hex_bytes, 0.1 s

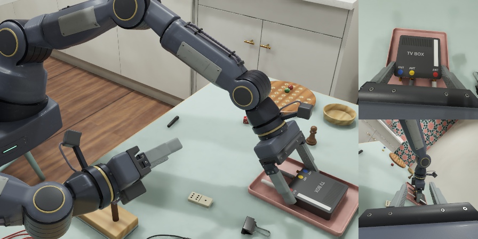R -23 446 570, 75 2 66, 42 -78 -46, 50. L 253 584 640, 49 78 -39, -63 0 -78, 102. Camera 606, 0 55 83, 100 0 0

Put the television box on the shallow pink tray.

8008008008008008008B2800800800800800800000
